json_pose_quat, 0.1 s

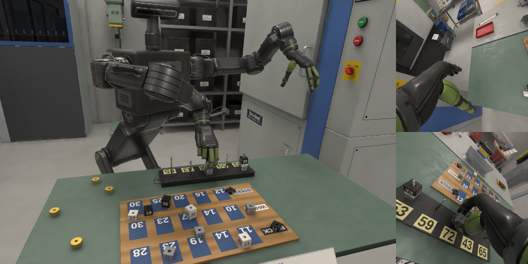R 359 -5 66, 1 0 -100, 86 -50 1, 23, tips 15 28 124, 24 66 125, 6 66 125, -10 41 56, -22 42 51. L 501 330 336, 0 0 -100, -100 0 0, 96, tips 15 12 123, 21 -106 124, 4 -106 125, -13 -107 122, -28 -104 102. Base. Camera 880 -625 480, -65 68 -34, 72 69 3
{"right": {"position": [0.359, -0.005, 0.066], "rotation": [0.004, 0.867, 0.499, 0.004], "gripper": 0.023, "thumb": [0.015, 0.028, 0.124], "index": [0.024, 0.066, 0.125], "middle": [0.006, 0.066, 0.125], "ring": [-0.010, 0.041, 0.056], "little": [-0.022, 0.042, 0.051]}, "left": {"position": [0.501, 0.330, 0.336], "rotation": [0.001, 0.706, -0.708, 0.002], "gripper": 0.096, "thumb": [0.015, 0.012, 0.123], "index": [0.021, -0.106, 0.124], "middle": [0.004, -0.106, 0.125], "ring": [-0.013, -0.107, 0.122], "little": [-0.028, -0.104, 0.102]}, "base": [0.000, 0.000, 0.000]}

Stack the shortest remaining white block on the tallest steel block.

{"right": {"position": [0.360, -0.005, 0.066], "gripper": 0.034, "thumb": [0.015, 0.021, 0.124], "index": [0.024, 0.073, 0.125], "middle": [0.006, 0.073, 0.125], "ring": [-0.010, 0.041, 0.059], "little": [-0.021, 0.040, 0.053]}}
